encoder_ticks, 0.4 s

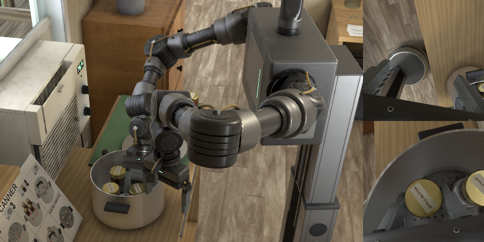R joints 64 21 -104 90 -32 -13 -114, 485 -4 115, 10 55 -83, 98 -18 0, 57. L joints 117 49 -118 133 -73 8 -139, 400 316 369, 0 0 -100, 77 -64 0, 110. Torso joints 904. Base. Camera 441 1367 1334, -6 -82 -56, -100 6 2
2777,2288,867,3069,1684,1903,749,57,3376,2605,706,3564,1217,2138,471,110,904,0,0,2048

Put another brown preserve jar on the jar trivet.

2764,2283,863,3048,1698,1909,732,47,3376,2605,706,3564,1217,2138,471,110,904,0,0,2048
